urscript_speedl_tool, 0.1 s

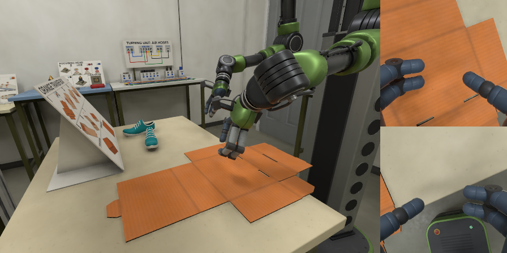R 69 232 769, -40 90 -16, -8 14 99, 45, tips 0 -32 129, 12 30 131, -12 30 131. L 77 232 463, -41 90 15, 4 -15 99, 44, tips 0 31 129, 12 -30 131, -12 -30 131. Base. Camera 1086, -2 34 94, 100 5 0

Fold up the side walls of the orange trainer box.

speedl(in_tool([0.000, 0.000, 0.000, 0.00, 0.00, 0.00]), a=5) # right
rq_move(163) # right
set_thumb([0.000, 0.000, 0.000]) # right
set_index([0.000, 0.000, 0.000]) # right
set_middle([0.000, 0.000, 0.000]) # right
speedl(in_tool([0.000, 0.000, 0.000, 0.00, 0.00, 0.00]), a=5) # left
rq_move(165) # left
set_thumb([0.000, 0.000, 0.000]) # left
set_index([0.000, 0.000, 0.000]) # left
set_middle([0.000, 0.000, 0.000]) # left
set_base([0.013, -0.012, 0.09])
